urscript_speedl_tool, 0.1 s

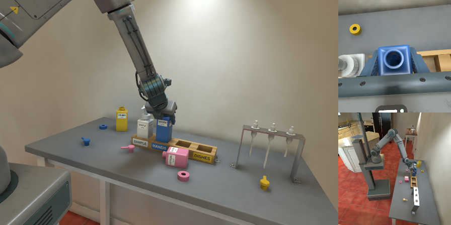R 7 244 792, 25 71 66, 94 0 -35, 53. Base. Camera 367, 2 26 97, 100 -8 0

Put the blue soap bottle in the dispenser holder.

speedl(in_tool([0.026, 0.004, -0.029, 0.00, 0.00, 0.00]), a=5)
rq_move(151)
set_base([0.000, 0.000, 0.00])
